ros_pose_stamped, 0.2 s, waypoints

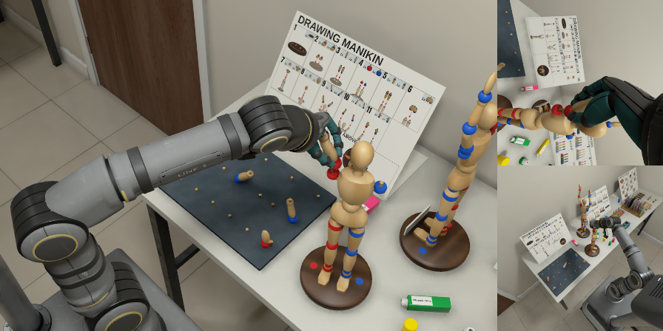R 446 -136 1178, 28 -40 -87, 90 43 9, 10, tips 12 24 104, 20 47 105, 5 47 106. Base. Camera -96 -493 1885, 46 47 -76, 71 -70 -1
pose: {position: {x: 0.4457, y: -0.1360, z: 1.1779}, orientation: {x: 0.526, y: 0.812, z: -0.097, w: 0.235}}
gripper: {position: 0.0100}
thumb: {thumb_x: 0.0123, thumb_y: 0.0242, thumb_z: 0.1043}
index: {index_x: 0.0202, index_y: 0.0468, index_z: 0.1053}
middle: {middle_x: 0.0047, middle_y: 0.0467, middle_z: 0.1055}
base: {forward: 0.0000, left: 0.0000, turn_left: 0.000}

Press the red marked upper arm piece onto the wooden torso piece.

pose: {position: {x: 0.4452, y: -0.1356, z: 1.1770}, orientation: {x: 0.526, y: 0.811, z: -0.096, w: 0.236}}
gripper: {position: 0.0000}
thumb: {thumb_x: 0.0120, thumb_y: 0.0293, thumb_z: 0.1032}
index: {index_x: 0.0193, index_y: 0.0449, index_z: 0.1039}
middle: {middle_x: 0.0046, middle_y: 0.0429, middle_z: 0.1038}
base: {forward: 0.0002, left: 0.0000, turn_left: 0.000}
